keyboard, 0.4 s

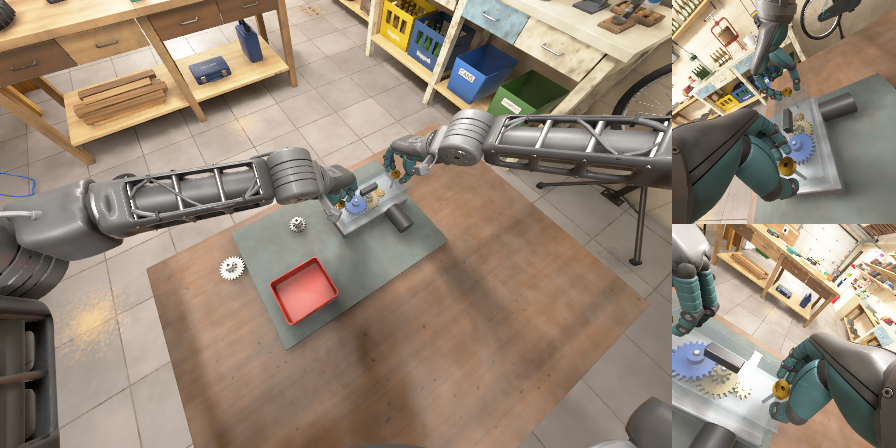R 161 487 390, 0 100 -1, -49 1 87, 34, tips 15 23 124, 24 71 125, 6 71 125, -10 40 66. L 10 486 297, 0 100 0, -62 0 -79, 34, tips 15 -22 124, 24 -71 125, 7 -71 125, -10 -40 66. Base. Head -8 64. Camera 596, 0 90 44, 100 0 0

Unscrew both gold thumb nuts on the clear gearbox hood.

R> a1 f1 w1 i1 e30 x1 L> e30
